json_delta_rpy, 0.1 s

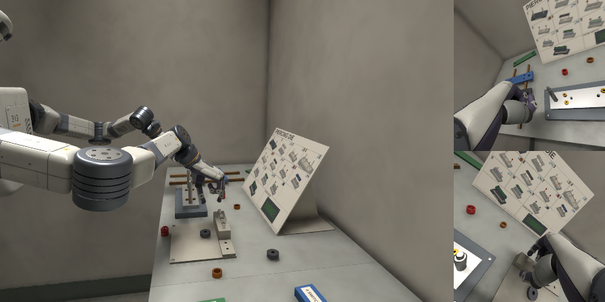R 640 -96 870, 1 0 -100, 100 -9 1, 21, tips 14 22 124, 15 71 126, 6 44 75, -10 40 66, -22 39 60. L 566 223 909, 5 -10 -99, -96 -30 -2, 0, tips 35 -65 102, 21 -42 64, 5 -40 64, -10 -38 59, -22 -38 55. Base. Camera 431 -903 1209, 30 93 -22, 95 -31 0

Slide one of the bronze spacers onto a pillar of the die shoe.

{"right": {"position": {"x": 17.0, "y": 12.4, "z": -6.1}, "rotation": {"roll": 0.0, "pitch": 0.0, "yaw": -0.4}}, "left": {"position": {"x": 0.3, "y": 14.2, "z": 4.8}, "rotation": {"roll": 0.9, "pitch": -0.2, "yaw": -4.5}}}
